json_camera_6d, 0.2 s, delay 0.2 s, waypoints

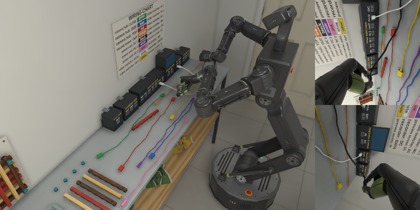R 343 -320 1871, 27 -6 96, -95 -18 26, 0, tips 16 37 124, 16 59 126, 6 45 63, -10 43 56, -22 42 51. L 127 -66 1549, -54 83 -13, 75 41 -52, 1, tips 16 -35 124, 16 -57 126, 6 -45 63, -10 -43 56, -22 -42 51. Base. Camera 1911, -1 -78 -62
{"right": {"position": [0.343, -0.320, 1.871], "rotation": [-0.156, 0.982, 0.104, -0.949, -0.178, 0.258], "gripper": 0.000, "thumb": [0.016, 0.037, 0.124], "index": [0.016, 0.059, 0.126], "middle": [0.006, 0.045, 0.063], "ring": [-0.010, 0.043, 0.056], "little": [-0.022, 0.042, 0.051]}, "left": {"position": [0.127, -0.066, 1.549], "rotation": [0.374, 0.381, 0.845, 0.752, 0.409, -0.517], "gripper": 0.001, "thumb": [0.016, -0.035, 0.124], "index": [0.016, -0.057, 0.126], "middle": [0.006, -0.045, 0.063], "ring": [-0.010, -0.043, 0.056], "little": [-0.022, -0.042, 0.051]}, "base": [0.000, 0.000, 0.000]}

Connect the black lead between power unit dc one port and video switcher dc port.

{"right": {"position": [0.340, -0.339, 1.872], "rotation": [-0.078, 0.993, 0.090, -0.984, -0.091, 0.154], "gripper": 0.000, "thumb": [0.016, 0.049, 0.120], "index": [0.018, 0.045, 0.121], "middle": [0.006, 0.044, 0.063], "ring": [-0.010, 0.043, 0.056], "little": [-0.021, 0.042, 0.051]}, "left": {"position": [0.127, -0.092, 1.558], "rotation": [0.426, 0.417, 0.803, 0.652, 0.473, -0.592], "gripper": 0.001, "thumb": [0.016, -0.047, 0.120], "index": [0.018, -0.045, 0.122], "middle": [0.006, -0.044, 0.063], "ring": [-0.010, -0.042, 0.056], "little": [-0.021, -0.041, 0.052]}, "base": [0.001, 0.001, 0.000]}
